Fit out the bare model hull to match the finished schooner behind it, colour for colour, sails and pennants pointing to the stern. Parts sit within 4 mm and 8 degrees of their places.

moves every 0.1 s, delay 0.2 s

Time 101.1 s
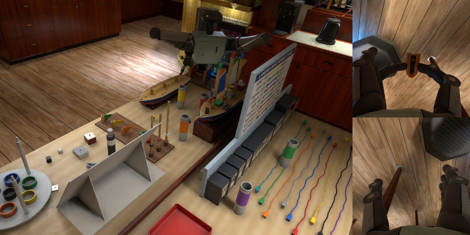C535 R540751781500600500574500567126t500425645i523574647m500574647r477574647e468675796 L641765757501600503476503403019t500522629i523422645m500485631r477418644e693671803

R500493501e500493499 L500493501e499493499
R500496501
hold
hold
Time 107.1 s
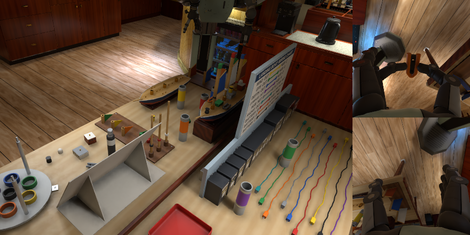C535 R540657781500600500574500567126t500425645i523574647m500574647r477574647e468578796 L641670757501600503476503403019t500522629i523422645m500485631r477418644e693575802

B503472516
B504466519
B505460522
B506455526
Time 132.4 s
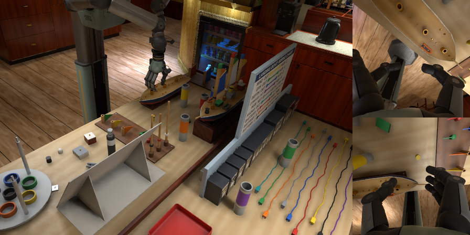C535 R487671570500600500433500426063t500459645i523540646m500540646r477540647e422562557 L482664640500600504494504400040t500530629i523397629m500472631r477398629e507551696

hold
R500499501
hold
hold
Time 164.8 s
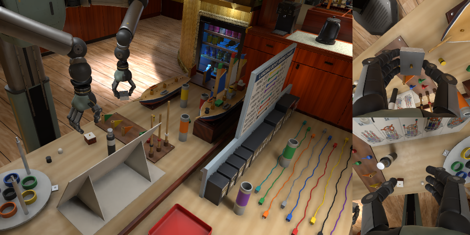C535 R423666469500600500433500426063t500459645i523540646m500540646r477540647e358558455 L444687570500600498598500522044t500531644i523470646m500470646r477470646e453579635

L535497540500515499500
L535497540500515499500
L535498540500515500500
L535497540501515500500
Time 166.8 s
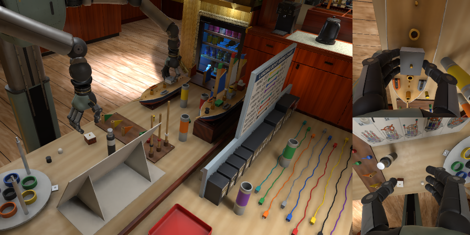C535 R423666469500600500433500426063t500459645i523540646m500540646r477540647e358558455 L505695640499600498579500438044t500531644i523470646m500470646r477470646e445582662

L498499499
hold
L497498499
hold
hold
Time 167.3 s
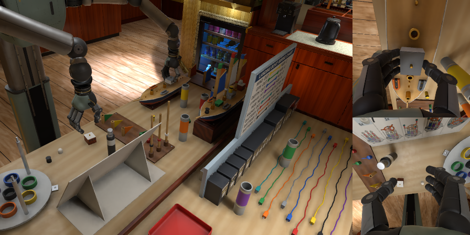C535 R423666469500600500433500426063t500459645i523540646m500540646r477540647e358558455 L505695639499600498579500438044t500531644i523470646m500470646r477470646e445582662

hold
L499500500502501500500
L500502499503501499500
L499503499
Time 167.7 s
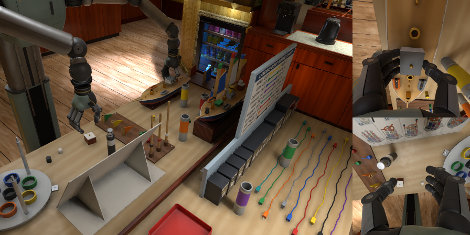C535 R423666469500600500433500426063t500459645i523540646m500540646r477540647e358558455 L505695639499600498579500438044t500531644i523470646m500470646r477470646e445582663

L498503499501500500500
L499502499
L498502499
L497502498
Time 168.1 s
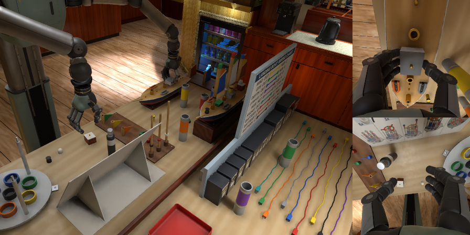C535 R423666469500600500433500426063t500459645i523540646m500540646r477540647e358558455 L505697639499600501578501438044t500531644i523470646m500470646r477470646e446582661

L497501497
L498500499
L498501500
L498502500
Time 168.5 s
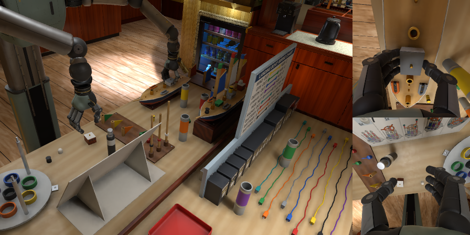C535 R423666469500600500433500426063t500459645i523540646m500540646r477540647e358558455 L505698639499600501578501438044t500531644i523470646m500470646r477470646e446583660

L499502500
L499501500
hold
hold
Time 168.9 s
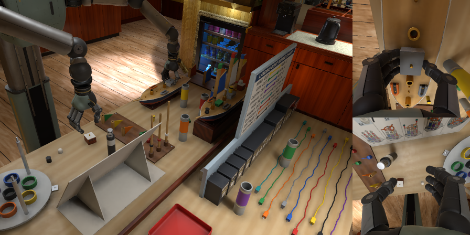C535 R423666469500600500433500426063t500459645i523540646m500540646r477540647e358558455 L505700639499600501578501438044t500531644i523470646m500470646r477470646e446584659

Lt500493499i500505499m500505499r500504499
Lt500498500i500502500m500502500r500502500
Lt500501500i500499500m500499500r500499500
hold
Lt500501500i500499500m500499500r500499500
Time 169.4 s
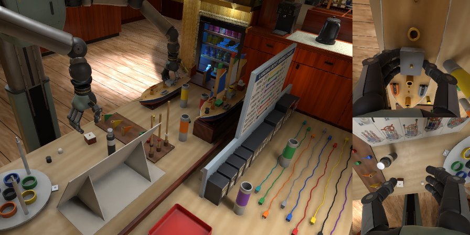C535 R423666469500600500433500426063t500459645i523540646m500540646r477540647e358558455 L505700639499600501578501438045t500532645i523470646m500470646r477470646e446584659

Li500499500m500499500r500499500
Lt500503500i500497500m500497500r500497500
Lt500507500i500493500m500493500r500493500
Lt500509500i500492500m500492500r500492500
Lt500507500
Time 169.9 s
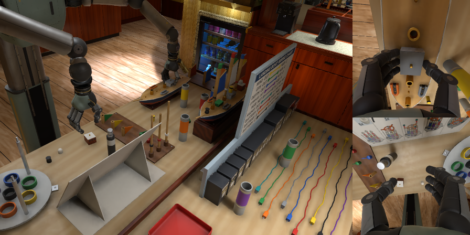C535 R423666469500600500433500426063t500459645i523540646m500540646r477540647e358558455 L505700639499600501578501438048t500534645i523468646m500468647r477468646e446584659

Lt500504500
hold
L498497500
L498491500
L498484500
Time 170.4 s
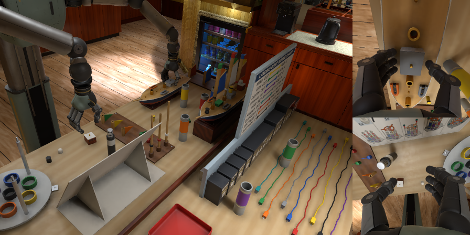C535 R423666469500600500433500426063t500459645i523540646m500540646r477540647e358558455 L505700639499600501578501438063t500541645i523460646m500461646r477461646e446584659

L498480499
L498480499
L499486500
hold
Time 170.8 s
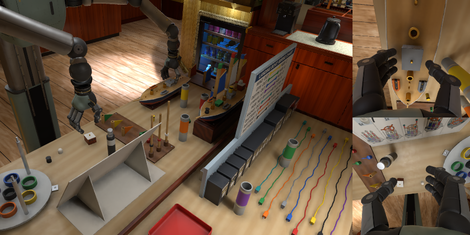C535 R423666469500600500433500426063t500459645i523540646m500540646r477540647e358558455 L505694639499600501578501438063t500541645i523460646m500460646r477460646e446581662

hold
hold
L491491490
L483485479500501500500
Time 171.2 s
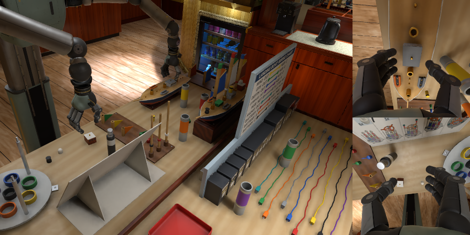C535 R423666469500600500433500426063t500459645i523540646m500540646r477540647e358558455 L505691639499600501578501438063t500541645i523460646m500460646r477460646e445580662

L475489468
L468498461500502500500
L465503458500502500500
L466504457500502500500
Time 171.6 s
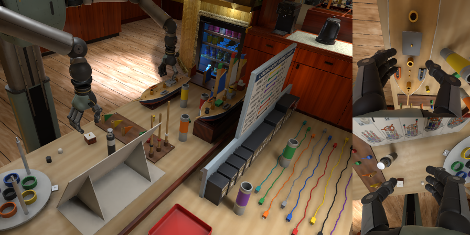C535 R423666469500600500433500426063t500459645i523540646m500540646r477540647e358558455 L499688631499600501578501437063t500541645i523460646m500460646r477460646e444578665

L467505457500502500500
L466504456500502500500
L466504457499502500500
L465504457499502500500
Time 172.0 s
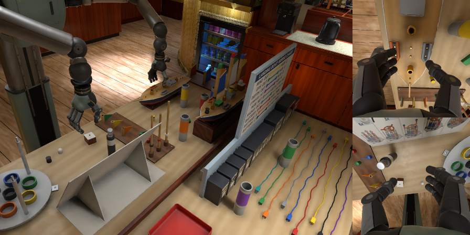C535 R423666469500600500433500426063t500459645i523540646m500540646r477540647e358558455 L487689615500600501576501435063t500541645i523460646m500460646r477460646e446579662

L466504458500502500500e510502471
L467504458500502500500
L468504457500502500500
L466505457500502500500
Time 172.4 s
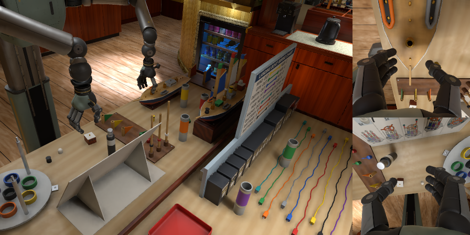C535 R423666469500600500433500426063t500459645i523540646m500540646r477540647e358557455 L470692593500600501574501432063t500541645i523460646m500460646r477460646e449581652

L466505457499502500500
L467504458499502500500
L466504459500502500500e503506456
L466505458500502500500
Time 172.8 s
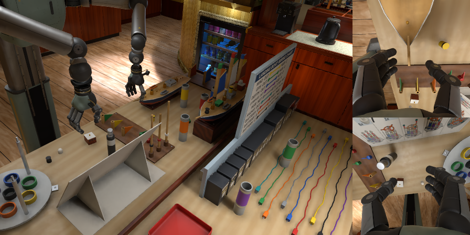C535 R423666469500600500433500426063t500459645i523540646m500540646r477540647e358557455 L458694577500600501572501430063t500541645i523460646m500460646r477460646e453584637

L467505457500502500500
L467505457500502500500
L467504458500502500500
L467504459499502500500
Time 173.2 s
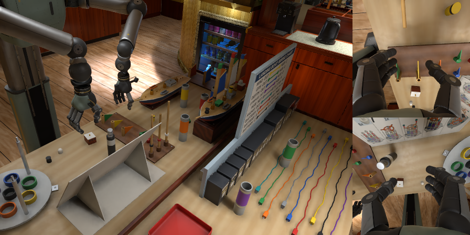C535 R423666469500600500433500426063t500459645i523540646m500540646r477540647e358558455 L442697555500600501569501428063t500541645i523460646m500460646r477460646e453588618

L467505458499502500500
L467505458500502499500
L467505459500502499500e479508454
L467505458499502500500e476505454
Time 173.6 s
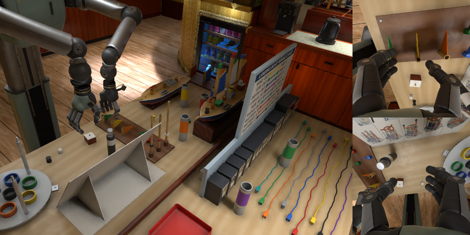C535 R423666469500600500433500426063t500459645i523540646m500540646r477540647e358558455 L430699539500600501568501426063t500541645i523460646m500460646r477460646e448593598

L469506459499502500500e474508459
L471508463500502500500e471511461
L478513473500502500500
L486515483
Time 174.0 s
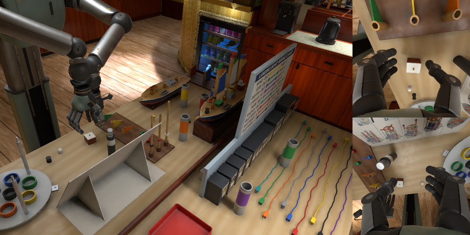C535 R423666469500600500433500426063t500459645i523540646m500540646r477540647e358558455 L414702517500600501565500424063t500541645i523460646m500460646r477460646e438596578

L493511493
L498503499499500499500
hold
hold
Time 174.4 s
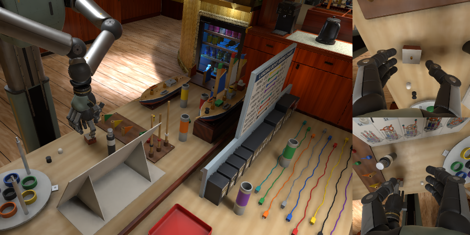C535 R423666469500600500433500426063t500459645i523540646m500540646r477540647e358558455 L407707509500600501564501423063t500541645i523460646m500460646r477460646e430601569

hold
hold
L500499502
L501499503
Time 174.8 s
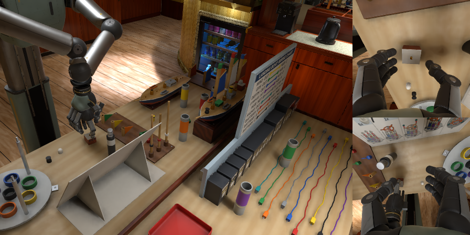C535 R423666469500600500433500426063t500459645i523540646m500540646r477540647e358558455 L407708508500600501564500423063t500541645i523460646m500460646r477460646e430601569

hold
hold
hold
hold
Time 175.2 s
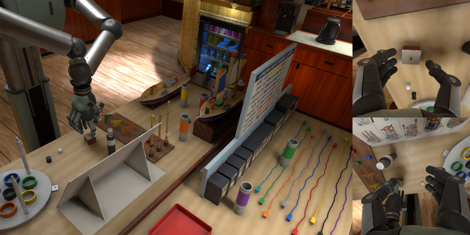C535 R423666469500600500433500426063t500459645i523540646m500540646r477540647e358558455 L407708509500600501564500423063t500541645i523460646m500460646r477460646e430601569

L499510502500499501500
L499521503499498501500
L499522503
L500516502
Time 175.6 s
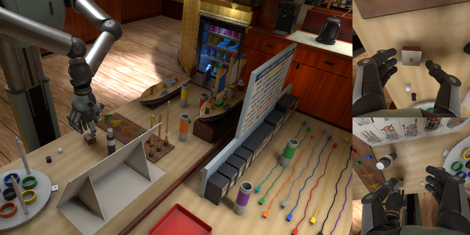C535 R423666469500600500433500426063t500459645i523540646m500540646r477540647e358558455 L407711509499600501565501424063t500541645i523460646m500460646r477460646e430602569

L499509501
hold
hold
hold
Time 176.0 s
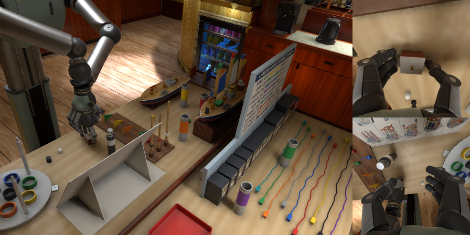C535 R423666469500600500433500426063t500459645i523540646m500540646r477540647e358558455 L407717509499600500565500424063t500541645i523460646m500460646r477460646e428606569

L501499501t500499500i500501500m500501500r500501500
L501499501500500499500t500495500i500502500m500502500r500502500
Lt500499500i500501500m500501500r500501500
L499499501t500496500i500504500m500504500r500504500
Lt500494500i500507500m500507500r500507500
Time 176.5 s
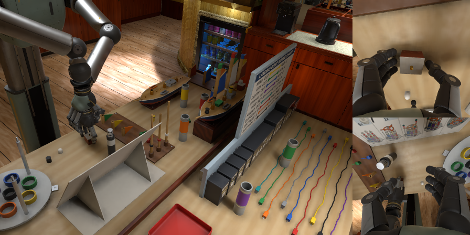C535 R423666469500600500433500426063t500459645i523540646m500540646r477540647e358558455 L407717509500600500565500424061t500540645i523461646m500461647r477461646e428606569

Lt500490500i500510500m500511500r500510500
Lt500492500m500507500r500507500
Li500502500m500502500r500502500
Lt500492498i500503499m500503499r500503499
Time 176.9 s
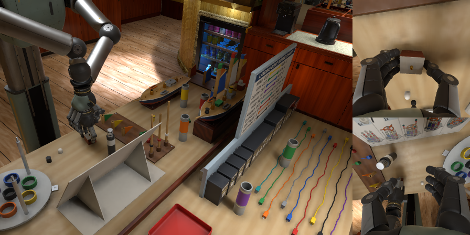C535 R423666469500600500433500426063t500459645i523540646m500540646r477540647e358558455 L407717509500600500565500424047t500534645i523468647m500469647r477468647e427606569

Lt500489497i500504499m500505499r500505499
Li500505499
L500498501t500489498i500506499m500507499r500506499
L500494501t500490498
L499489501
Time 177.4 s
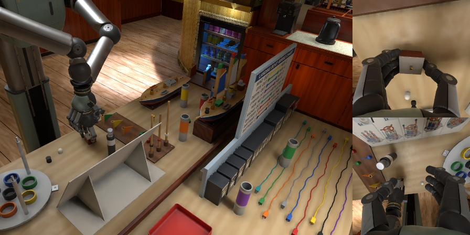C535 R423666469500600500433500426063t500459645i523540646m500540646r477540647e358558455 L407717509500600500565500424044t500531644i523470646m500469646r477470646e427606569

L499485502i500506499r500506499
L501482504
L504479513
L507478524
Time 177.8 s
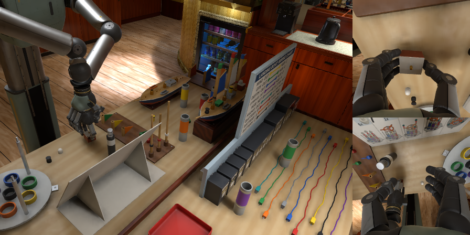C535 R423666469500600500433500426063t500459645i523540646m500540646r477540647e358558455 L407712509500600500565500424043t500531645i523470646m500470646r477470646e429604569

L511473534
L512470540
L513469542
L513471540501500501500
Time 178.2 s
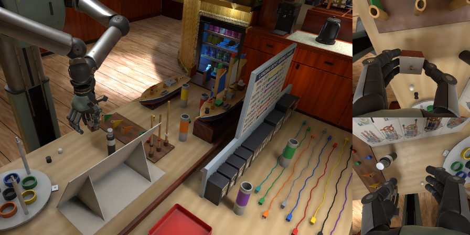C535 R423666469500600500433500426063t500459645i523540646m500540646r477540647e358558455 L411702520501600500565499424043t500531645i523470646m500470646r477470646e437598578

L510484533
L507496524e509493519
L503501514
hold
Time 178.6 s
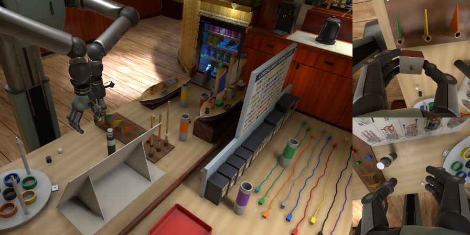C535 R423666469500600500433500426063t500459645i523540646m500540646r477540647e358558455 L416693535500600500565500424043t500531645i523470646m500470646r477470646e447591593

L499500501
hold
B500501500
B499507500
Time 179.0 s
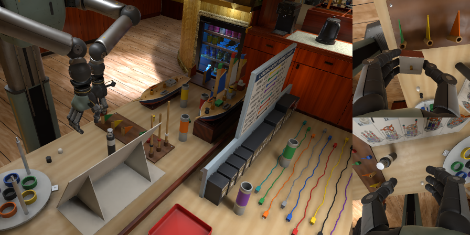C535 R423666469500600500433500426063t500459645i523540646m500540646r477540647e358558455 L417693537500600500565500424043t500531645i523470646m500470646r477470646e448590596

B498519500
B497532500
B497543500
B496552500
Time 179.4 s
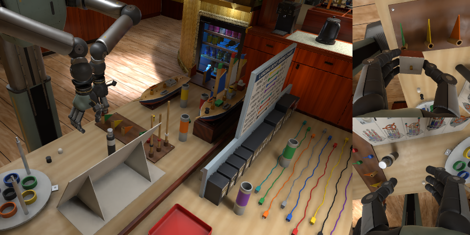C535 R424666472500600501433501426063t500459645i523540646m500540646r477540647e360558458 L418693541500600501565501424043t500531645i523470646m500470646r477470646e450590599

B495559500
B495562500
B495560500
B495557500
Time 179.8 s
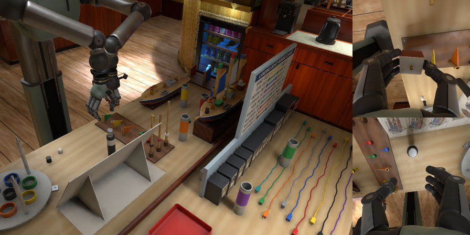C535 R434666493500600500433500426063t500459645i523540646m500540646r477540647e370557478 L428694561500600500565500424043t500531645i523470646m500470646r477470646e459590619

B496551500
B497542500
B497530500
B498518500
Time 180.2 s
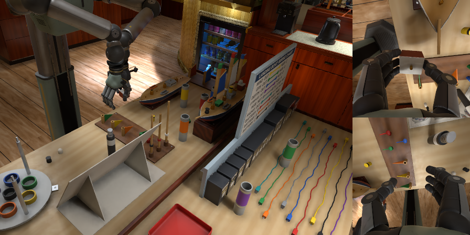C535 R445666515500600500433500426063t500459645i523540646m500540646r477540647e380558501 L439693583500600500565500424043t500531645i523470646m500470646r477470646e470590641

hold
hold
hold
hold
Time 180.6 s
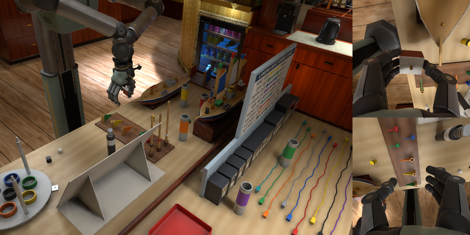C535 R449666524500600500433500426064t500459645i523540646m500540646r477540647e384558509 L443693592500600500565500424043t500531645i523470646m500470646r477470646e474590649

hold
hold
hold
hold
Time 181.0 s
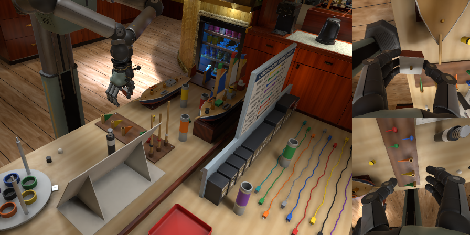C535 R448666522500600500433500426064t500459645i523540646m500540646r477540647e384558509 L442693591500600501565500424043t500531645i523470646m500470646r477470646e474590649

hold
hold
L507490508
L516482516500499500500
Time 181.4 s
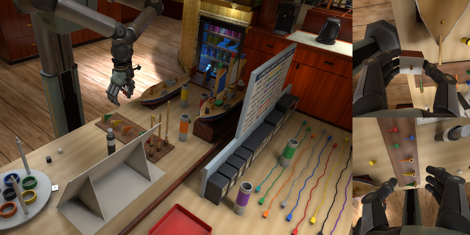C535 R449666523500600500433500426064t500459645i523540646m500540646r477540647e384558509 L443693591500600500565500424043t500531645i523470646m500470646r477470646e474590649

L526484525500498500500
L534490532500497500500
L538494535501497500500
L538495535501497499500
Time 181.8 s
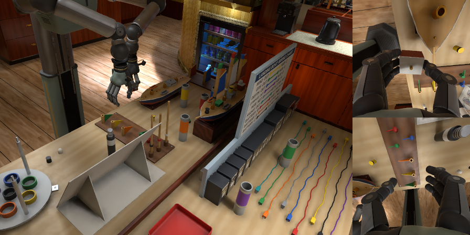C535 R448666523500600500433500426064t500459645i523540646m500540646r477540647e384558509 L451688598500600500566500425043t500531645i523470646m500470646r477470646e477586657

L537496534
L538496534501498499500
L539496534501497499500e500491535
L538496534500497500500e499491531
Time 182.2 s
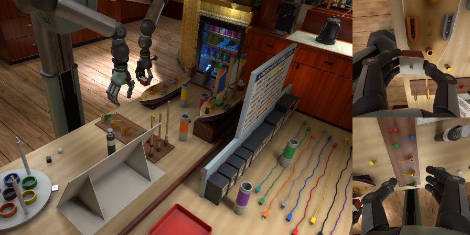C535 R449666523500600500433500426064t500459645i523540646m500540646r477540647e384558509 L468686614501600501569500428043t500531645i523470646m500470646r477470646e480583676

L538496535500497500500
L537495534501497499500
L538495534501497499500
L538496534501497499500
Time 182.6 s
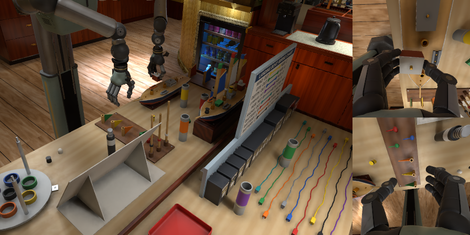C535 R449666523500600500433500426064t500459645i523540646m500540646r477540647e384558509 L485685629501600502572501431043t500531645i523470646m500470646r477470646e479580692

L538496534
L537496534500498499500e497496515
L537498534501497499500e496496509
L537502533501497499500e499500504
